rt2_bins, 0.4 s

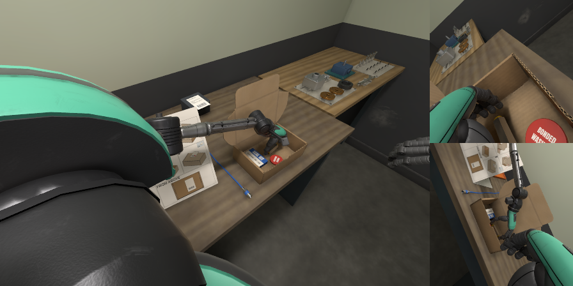R 588 -99 247, 29 16 -94, -29 95 8, 88, tips 15 -4 124, 21 98 126, 4 98 125, -12 99 122, -28 99 105. L 611 263 34, 7 -1 -100, -98 16 -7, 82, tips 15 2 124, 21 -95 125, 4 -95 125, -12 -95 122, -28 -96 106. Base. Head 46 46. Camera 60 58 614, 48 50 -72, 72 -70 -1

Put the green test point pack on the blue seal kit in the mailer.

0 128 128 128 128 128 128 21 128 128 128 128 128 128 128 128 128 128 128 128 128 128 128 128 129 193 131 128 127 38 128 128 128 128 128 128 128 128 128 128 128 128 128 128 128 128 128 128 128 128
